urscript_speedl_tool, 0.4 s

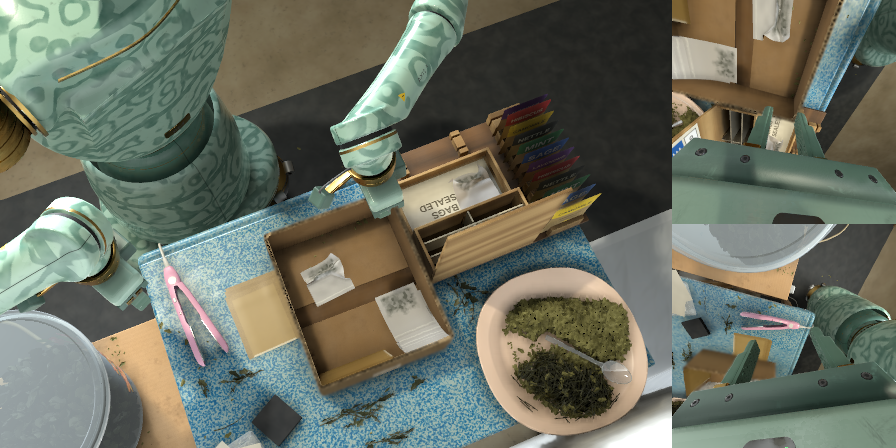R -312 934 255, -4 100 4, -77 -6 64, 72. L 46 1013 407, 11 99 -1, -37 5 93, 32. Base. Camera 1147, -2 94 34, 100 2 0

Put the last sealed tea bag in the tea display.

speedl(in_tool([0.000, 0.000, 0.000, 0.00, 0.00, 0.00]), a=5) # right
rq_move(87) # right
speedl(in_tool([0.228, -0.067, 0.029, -0.11, 0.02, 0.05]), a=5) # left
rq_move(182) # left
set_base([0.000, 0.000, 0.000])
